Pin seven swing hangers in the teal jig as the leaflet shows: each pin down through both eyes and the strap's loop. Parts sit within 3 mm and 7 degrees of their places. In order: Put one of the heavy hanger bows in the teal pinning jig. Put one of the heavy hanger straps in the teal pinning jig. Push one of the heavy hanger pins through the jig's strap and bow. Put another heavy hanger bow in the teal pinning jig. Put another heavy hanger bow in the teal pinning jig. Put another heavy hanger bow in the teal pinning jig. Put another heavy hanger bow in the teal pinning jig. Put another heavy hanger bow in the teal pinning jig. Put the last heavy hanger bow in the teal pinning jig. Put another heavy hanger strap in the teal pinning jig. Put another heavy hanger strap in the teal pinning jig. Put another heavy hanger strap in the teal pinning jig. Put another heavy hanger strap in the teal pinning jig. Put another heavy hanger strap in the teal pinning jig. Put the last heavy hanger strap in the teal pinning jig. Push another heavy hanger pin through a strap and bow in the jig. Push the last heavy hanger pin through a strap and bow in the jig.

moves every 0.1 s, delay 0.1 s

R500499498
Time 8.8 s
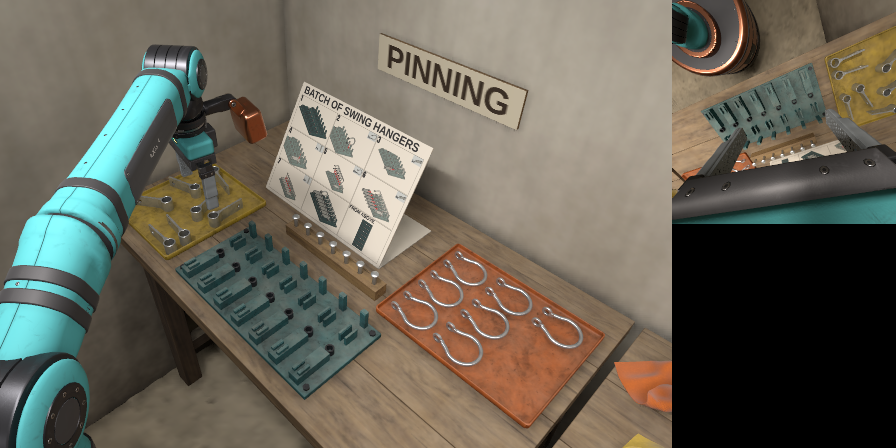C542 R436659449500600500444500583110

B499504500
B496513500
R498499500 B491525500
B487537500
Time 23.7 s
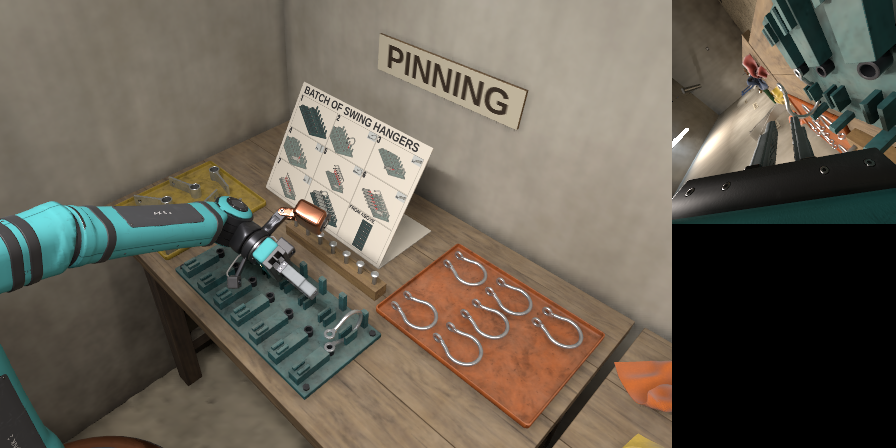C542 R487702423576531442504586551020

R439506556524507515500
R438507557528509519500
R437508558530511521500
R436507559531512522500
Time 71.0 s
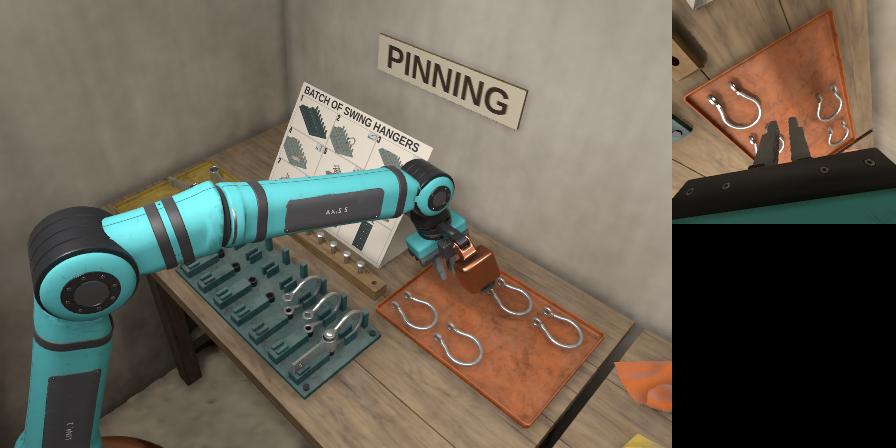C542 R559704437530595505586471542015

R564527499
R549526500502502501500
R533523500
R517519500
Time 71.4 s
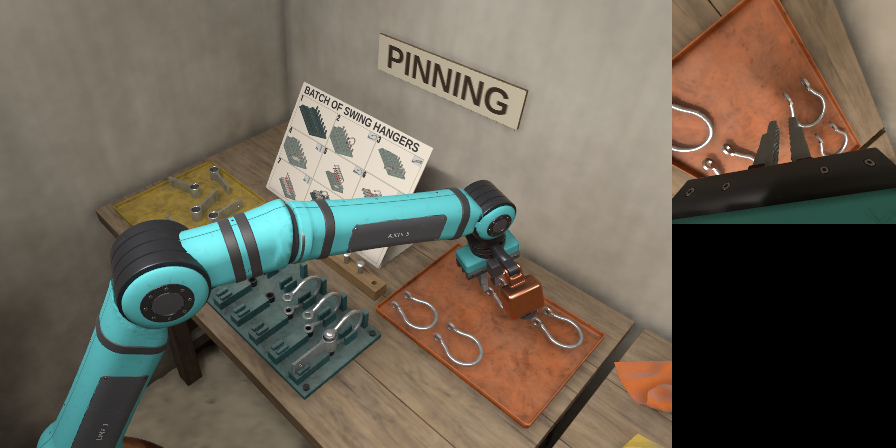C542 R581713437525596513591473531015

R507514500
R502509500
R500505500
hold
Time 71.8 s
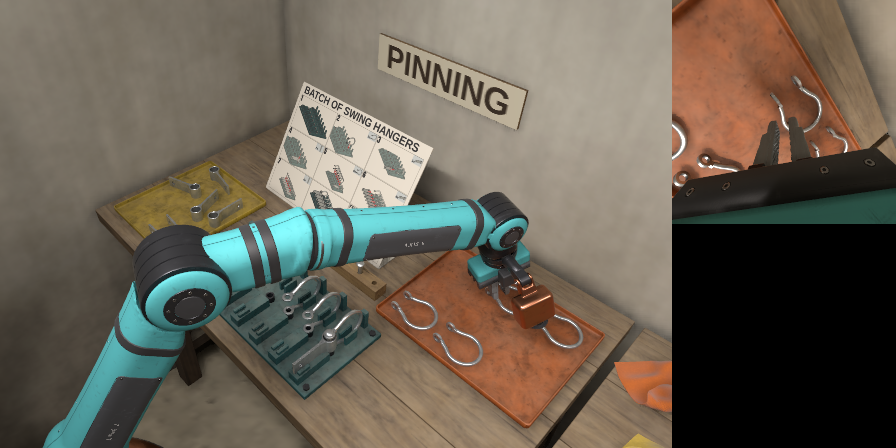C542 R586718437524596513591473530015

hold
hold
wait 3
R498498502
hold
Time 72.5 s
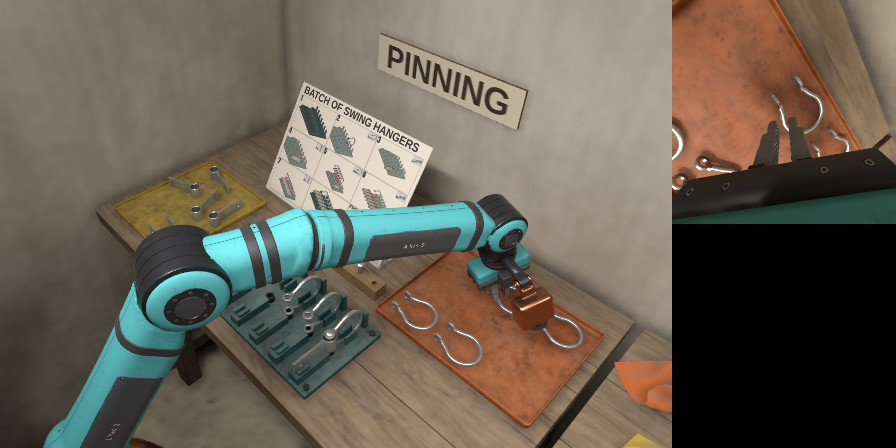C542 R586719437525596513591473530015

hold
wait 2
R499503501
R500508502500500499500
R502514503
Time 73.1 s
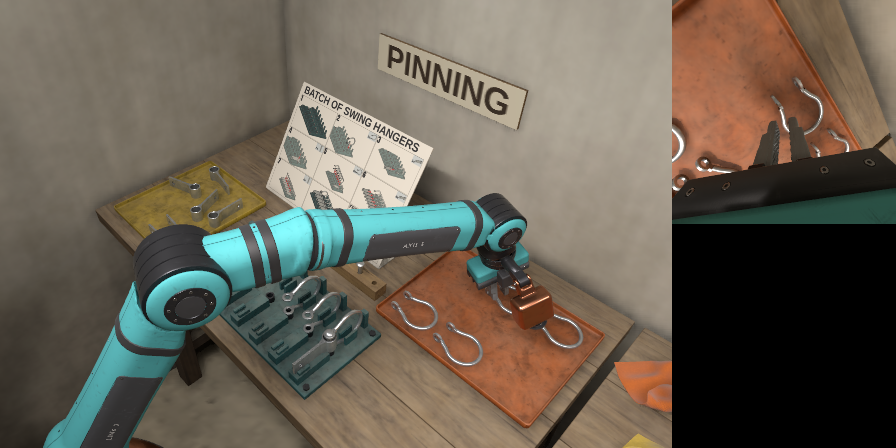C542 R586719438525596513591473530015

R503517504
R504516503
R502512502
R501507501
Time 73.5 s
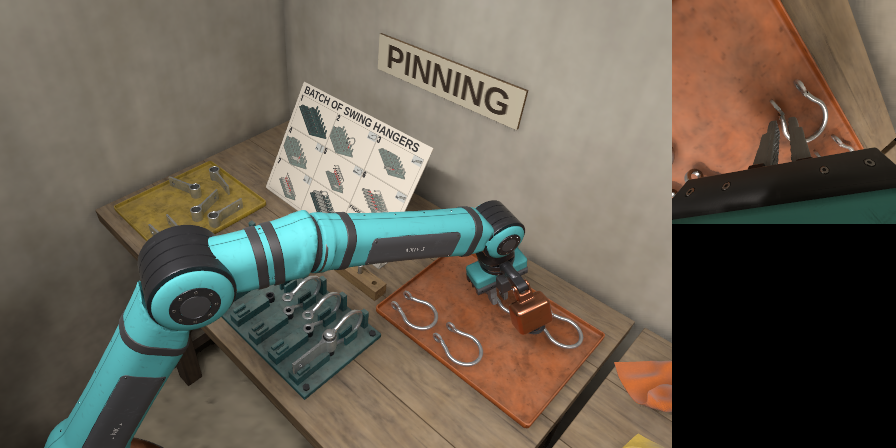C542 R587725439525596513591472530015

hold
hold
R499499500501500500485
hold
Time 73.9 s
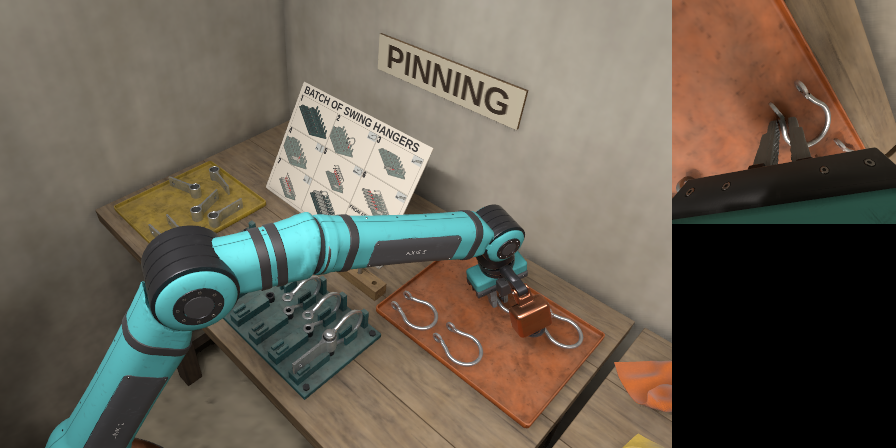C542 R587727439525596513591472530015

hold
hold
R499498501
R499493501
R499486500
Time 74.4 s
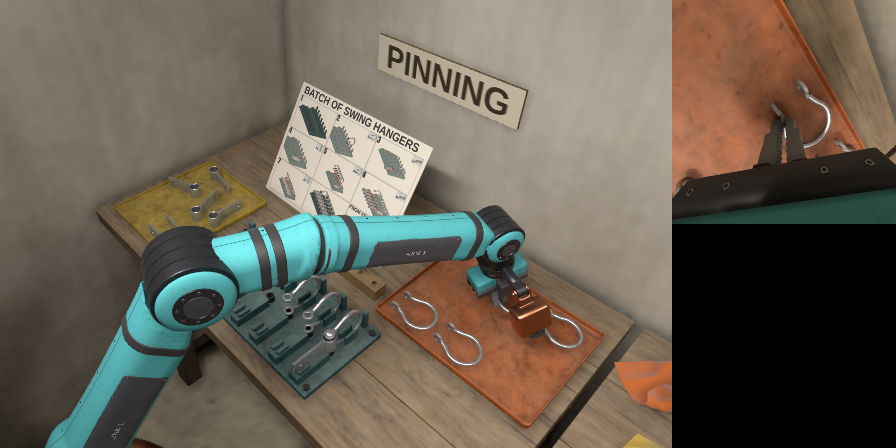C542 R587727439525596513591472530008

R497475500
R495467500
R491469500
R488476500
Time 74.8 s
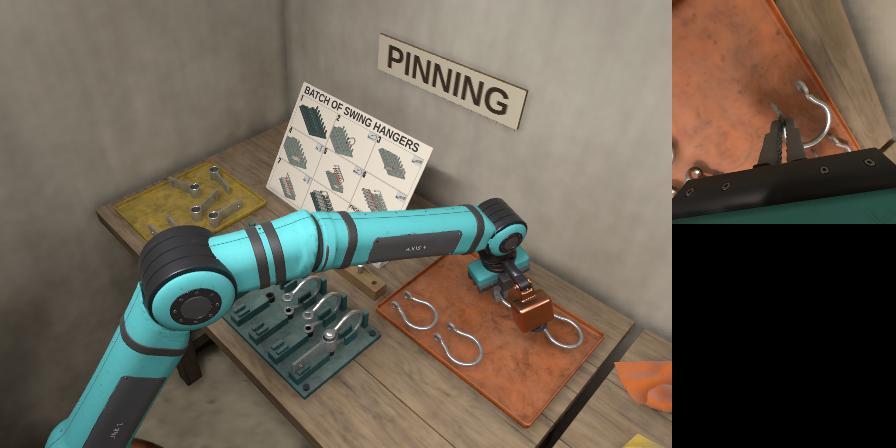C542 R587721439525596513591472530008

R489486500
hold
hold
hold
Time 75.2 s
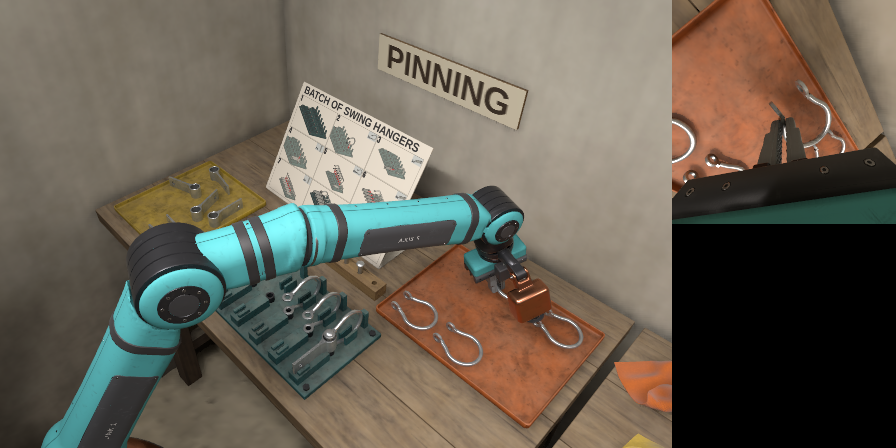C542 R584715439525596513591472530008

hold
R497491500
R493484501
R480473501
R465465502499499499500
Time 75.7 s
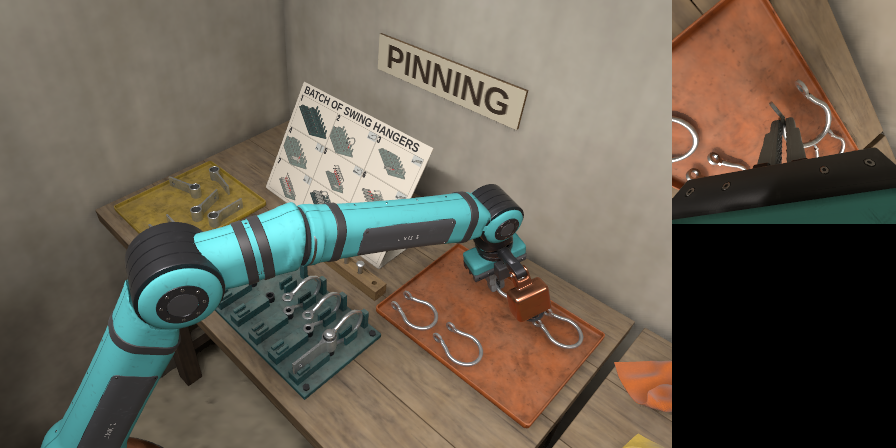C542 R583714439525596513591472530008

R450457503494495496500
R440453503488488492500
R435453503478478488500
R433455503469470484500
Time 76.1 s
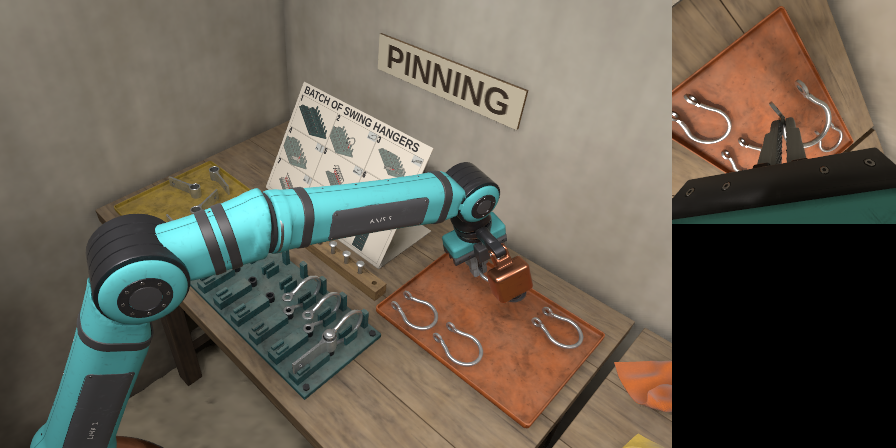C542 R570702440528596510588470536008

R432460503461465484500
R432464503456463484500
R430469503453464487500
R429475503451466490500
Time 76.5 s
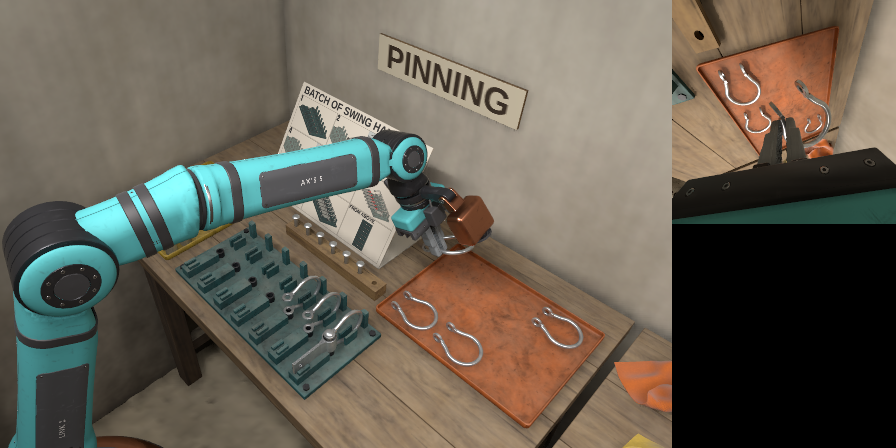C542 R548689440545588487563479574008

R427482503449468493500
R426490503447471496500
R426497502445474498500
R425503502444477500500
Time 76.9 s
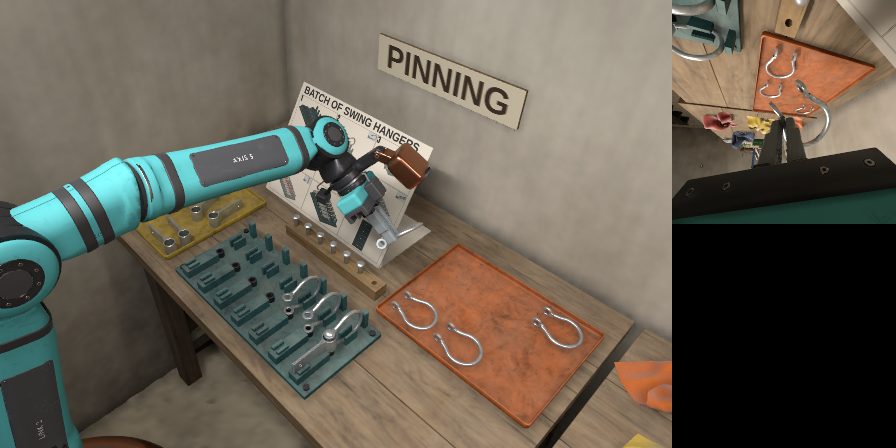C542 R525683441563568462531523592008

R424509502445481502500
R423514503448486504500
R422519503460491504500
R422523503473495503500
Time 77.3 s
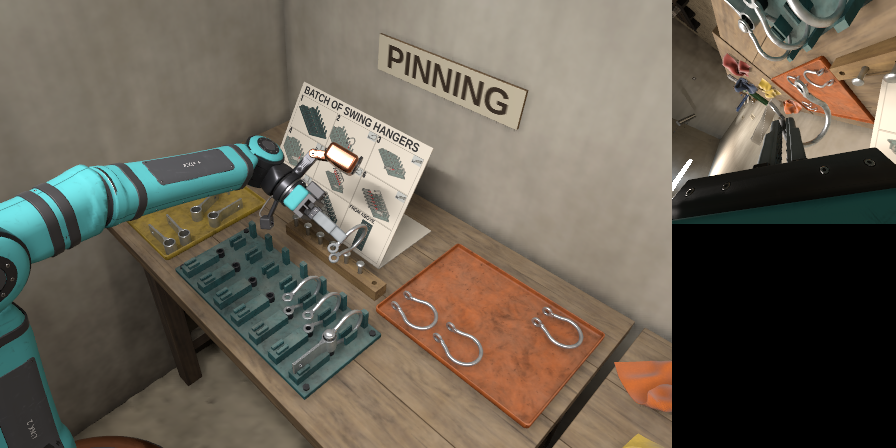C542 R501685442574539446510574567008

R427526502486498502500
R436527501493500501500
R454527500
R472525499
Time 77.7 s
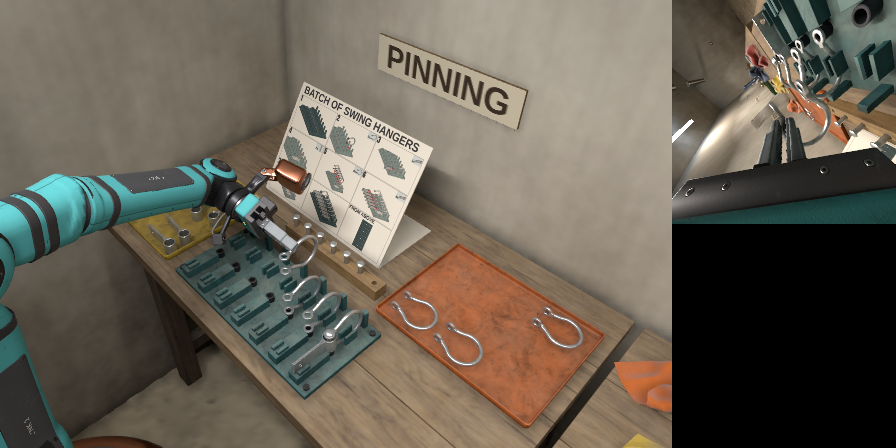C542 R477693444577526442505588547008

R486520499
R494514499
R498508499501501500500
R499505499
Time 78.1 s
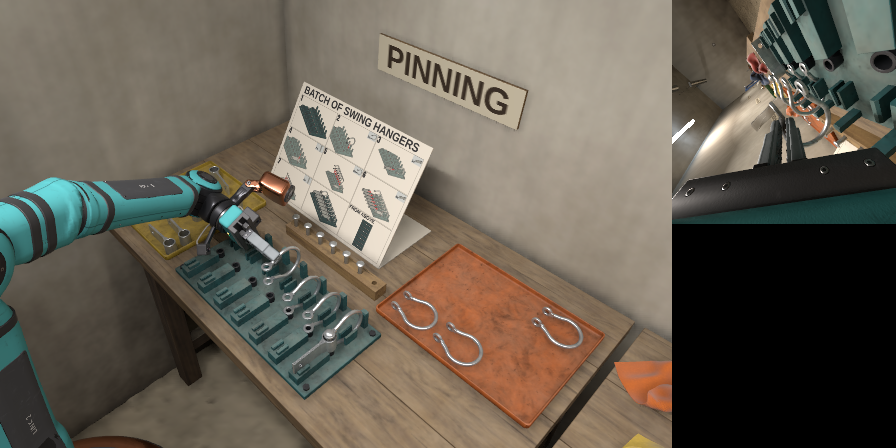C542 R470700444576526441506589546008

hold
hold
hold
hold
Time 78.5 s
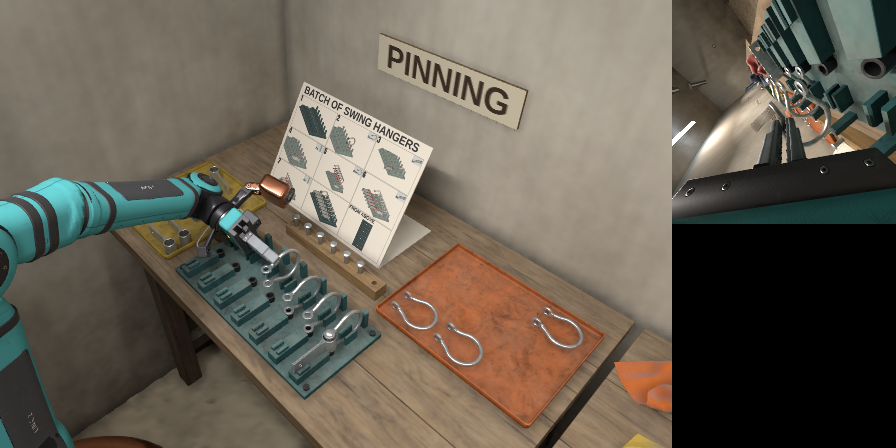C542 R470702444576526441506588547008

hold
R500499498
R501499497
hold
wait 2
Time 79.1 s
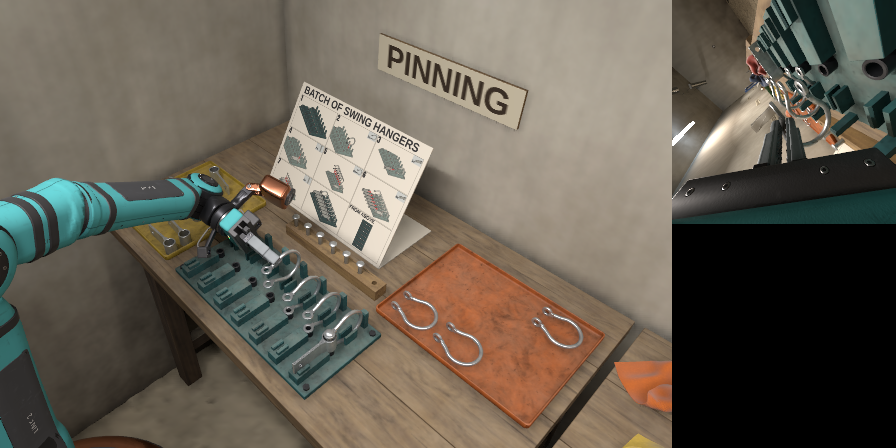C542 R470702444576526441506588547008

hold
R501502499501499500500
R501506499
R501509498501499501500
R500511498
R500512498
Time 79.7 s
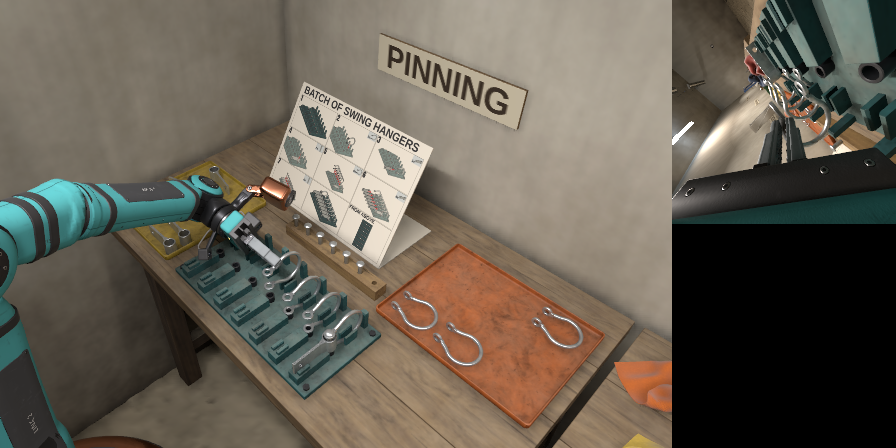C542 R470704444576527441505588547008

R500512499
R500511499
R500509499
R499506499
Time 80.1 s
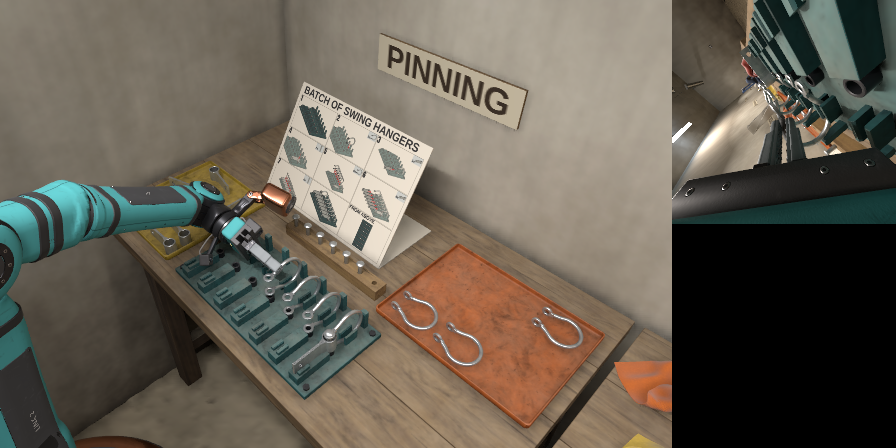C542 R470708443576528442505588548008

hold
hold
hold
hold
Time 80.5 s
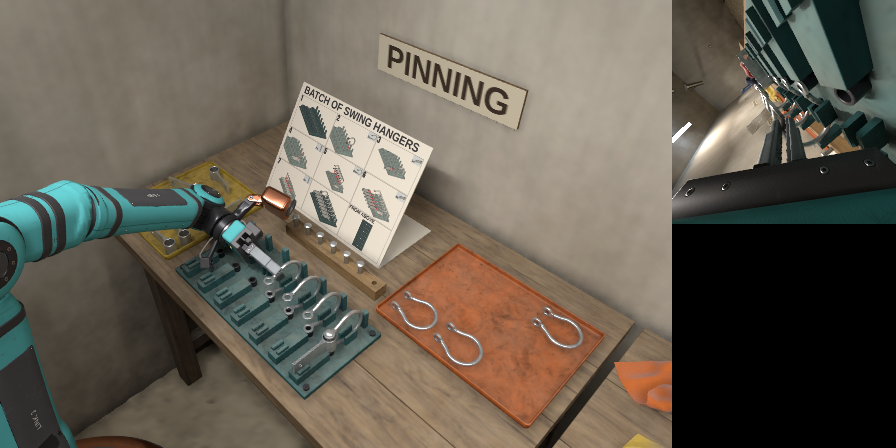C542 R470710443576528442505588548008

R500499499500500500514
R500499499500500500507
hold
hold
R498498500
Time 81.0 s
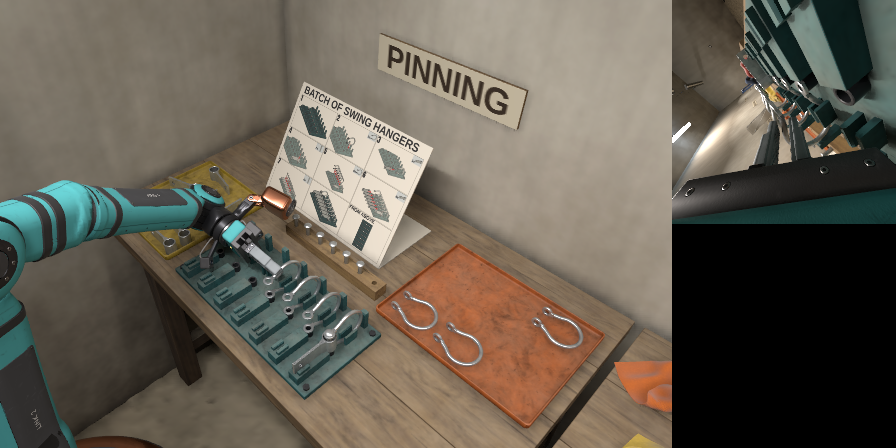C542 R470710444576528442505588548014

R493496503
R489491507
R486483510
R492477508
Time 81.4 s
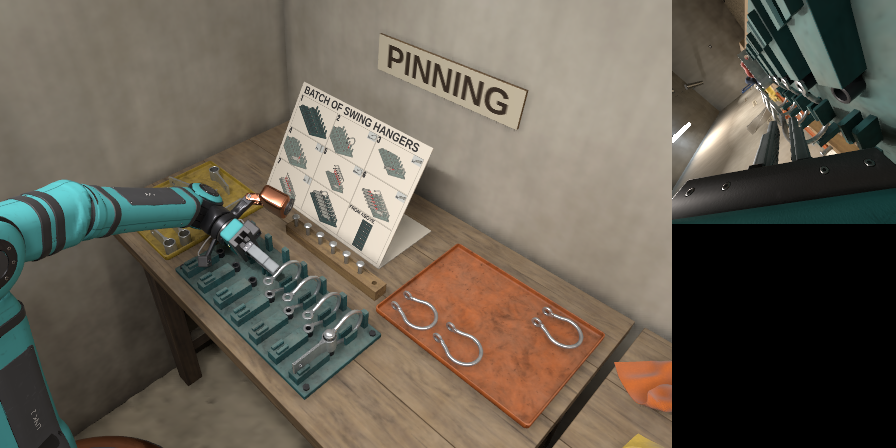C542 R469709445576528442504588548015

R505474502
R525478495503500499500
R545485489507501499500
R561493485515503498500
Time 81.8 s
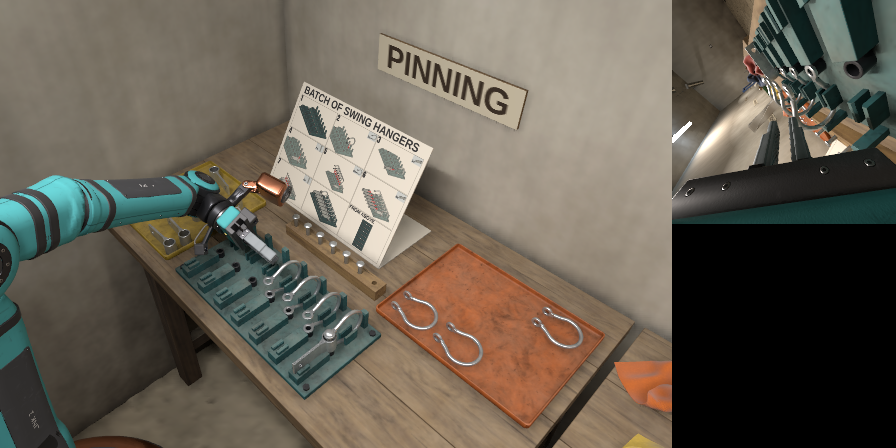C542 R469702446576528442505588548015

R571498482525506498500
R576499481535509497500
R578499480544512497500
R578499481548516498500
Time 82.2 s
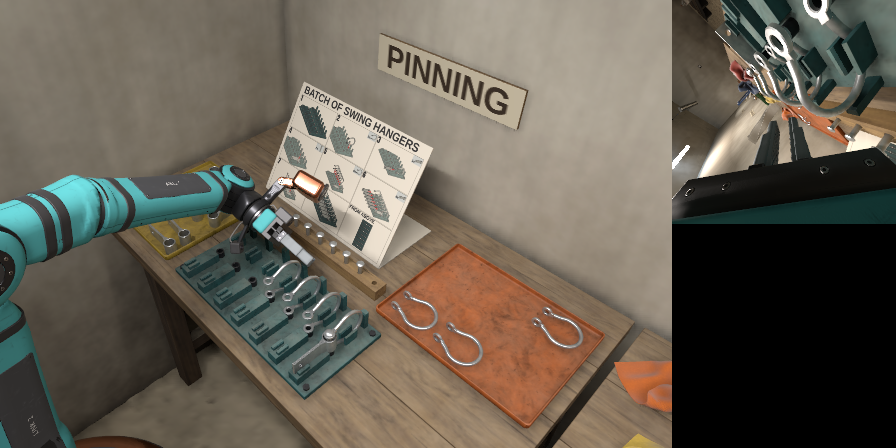C542 R490701442574540445509574566015

R578499481550519499500
R579499482549521500500
R579499482548524501500
R578499482547526503500
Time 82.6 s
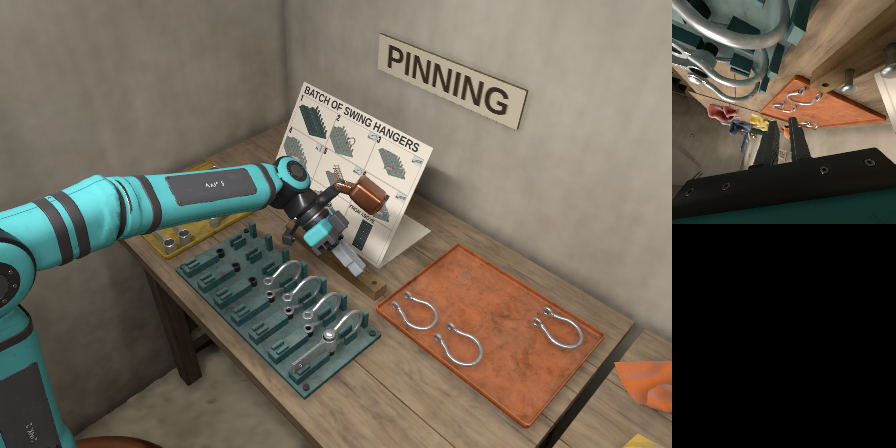C542 R516701436564565459526531591015

R578501482545528506500
R577502482543530508500
R577504483542531510500
R577505483539532512500
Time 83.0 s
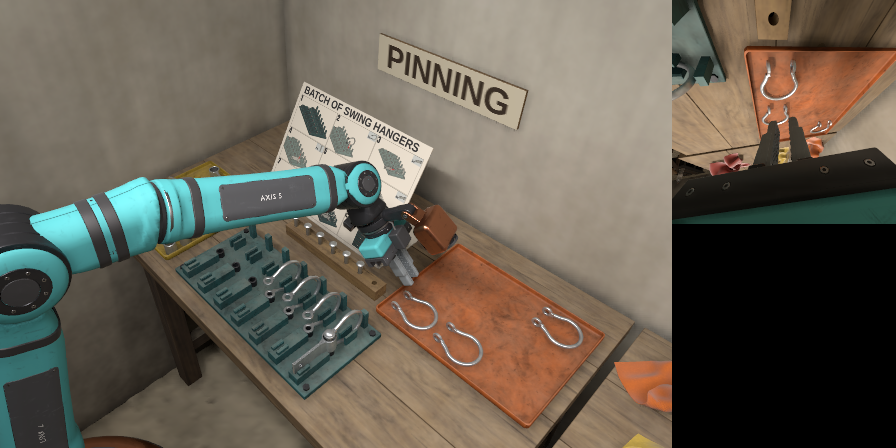C542 R541702431549585480554488584015

R577507482536532514500
R576509482531530514500
R576512482525525513500
R576514482517517509500
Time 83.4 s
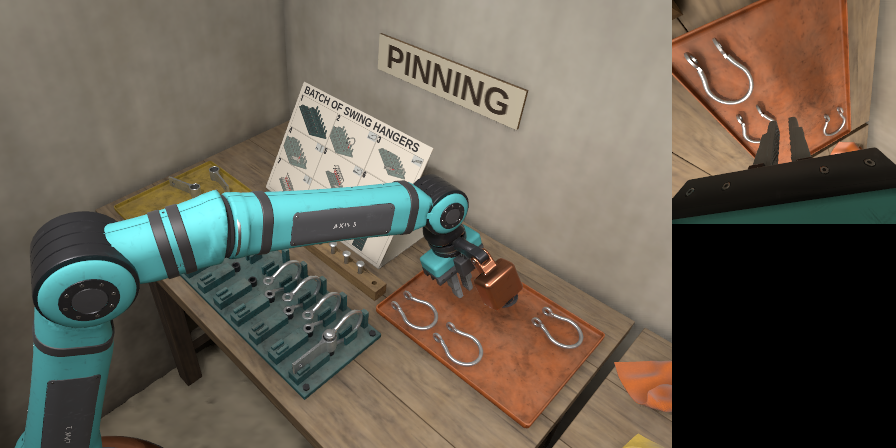C542 R566705426532595503582471550015

R577517482510510505500
R573518483
R566519485
R551519488
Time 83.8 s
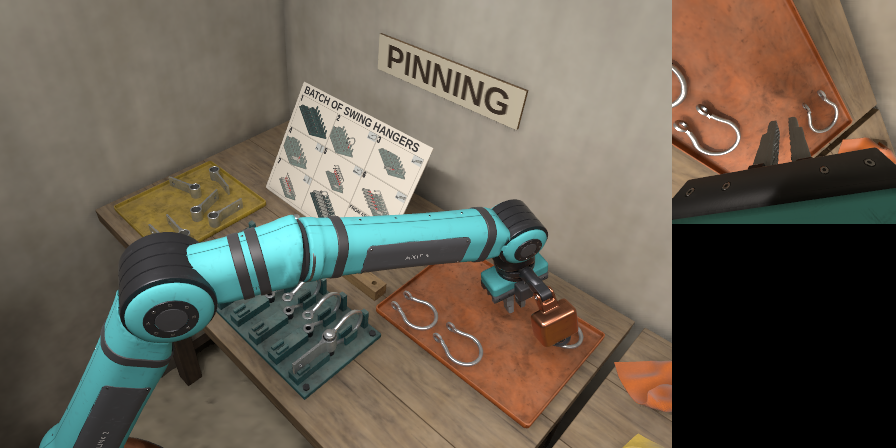C542 R591710420525596513591472532015

R534519492
R518516495
R508512498
R502508500500500500500
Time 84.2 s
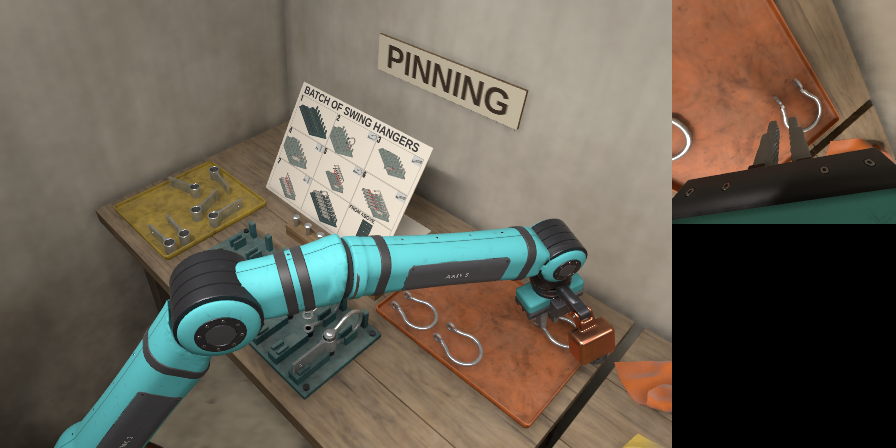C542 R605717417525596513591472531015

R500505500
R499503500
hold
hold
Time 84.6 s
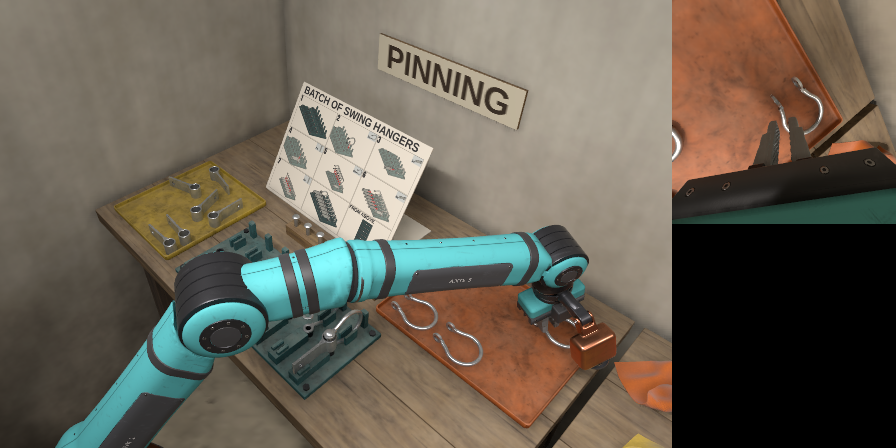C542 R605719417525596513591472531015

hold
R499498501
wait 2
R498498502
hold
R498498502
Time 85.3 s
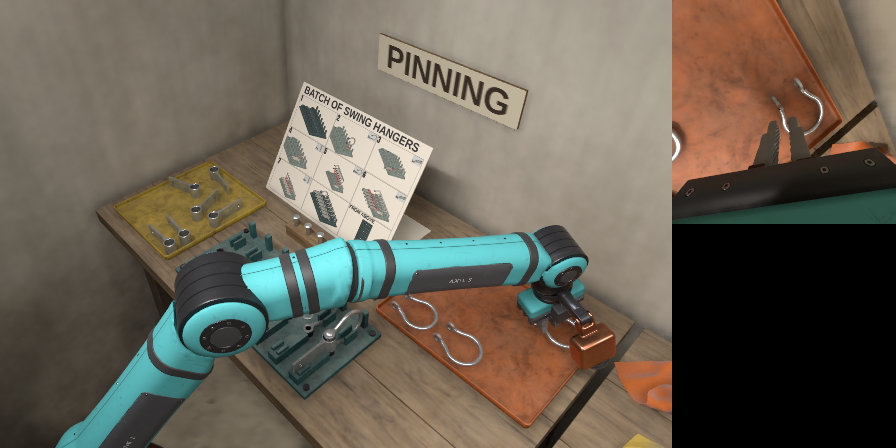C542 R605719417525596513591472531015

hold
hold
R500502501
R501507501
R503514501
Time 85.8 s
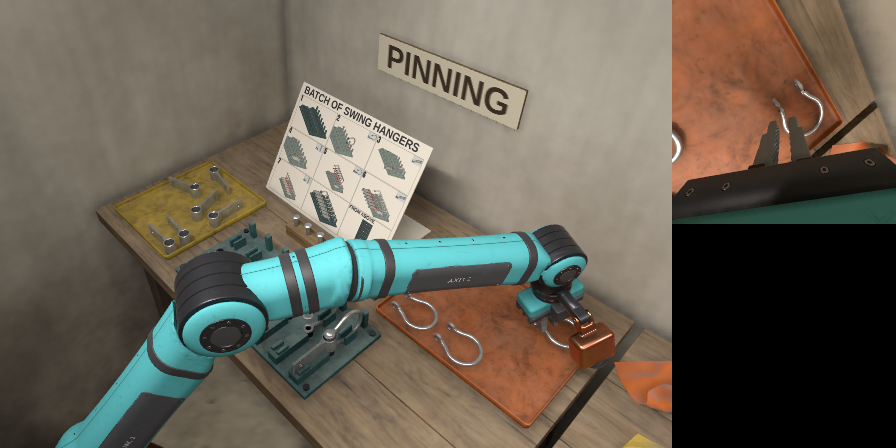C542 R605720417525596513591472531015

R504517502
R503516502
R502511502
R501506501
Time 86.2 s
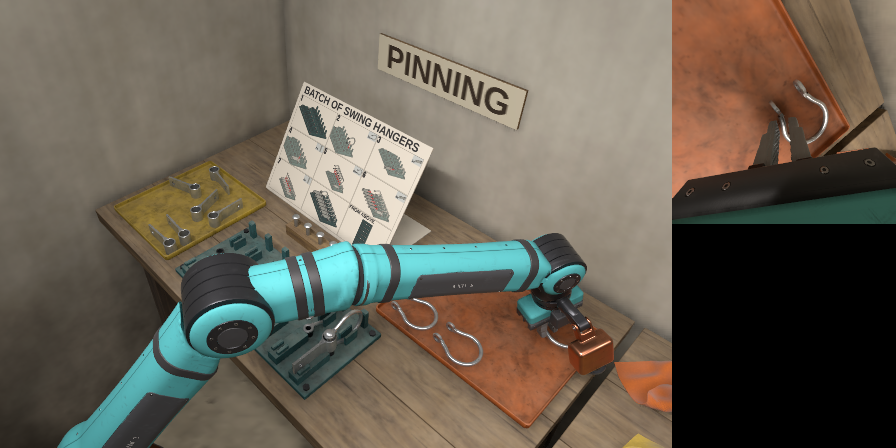C542 R607725418525596513591472531015

hold
hold
R499499500500500500485
hold
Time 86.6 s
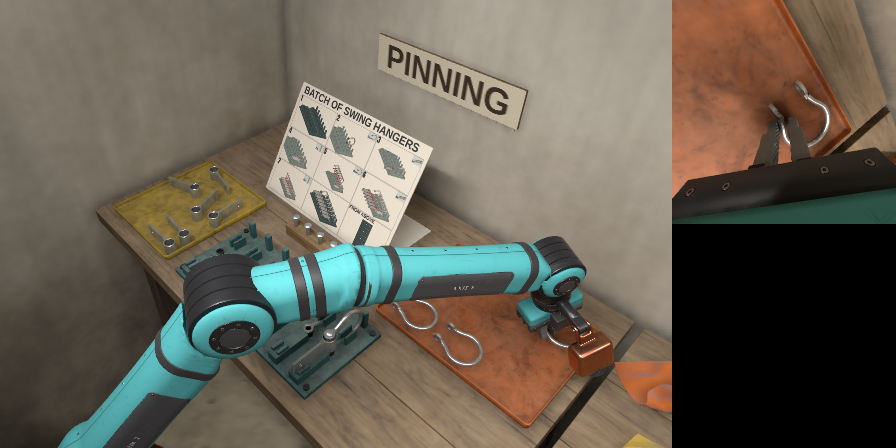C542 R607727418525596513591472531014

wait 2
R499497500
R499492500
R498486500
R497475501
